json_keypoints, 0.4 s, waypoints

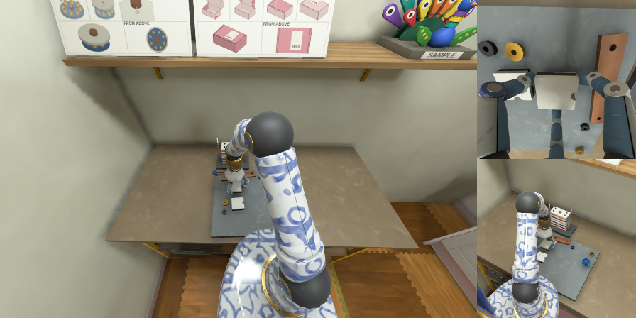R 451 176 68, -4 0 -100, 89 -45 -3, 64, tips 0 -41 146, 35 21 147, -33 19 146. Base. Camera 18 152 776, 66 1 -75, 1 -100 0
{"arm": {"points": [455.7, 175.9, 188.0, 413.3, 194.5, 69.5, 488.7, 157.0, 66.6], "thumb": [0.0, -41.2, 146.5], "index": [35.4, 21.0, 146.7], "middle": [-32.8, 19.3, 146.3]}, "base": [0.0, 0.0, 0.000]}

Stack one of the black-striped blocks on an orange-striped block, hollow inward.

{"arm": {"points": [455.6, 176.2, 204.5, 419.7, 191.4, 85.9, 481.9, 160.4, 83.4], "thumb": [0.0, -33.8, 145.3], "index": [27.3, 14.8, 144.3], "middle": [-26.2, 15.8, 144.4]}}
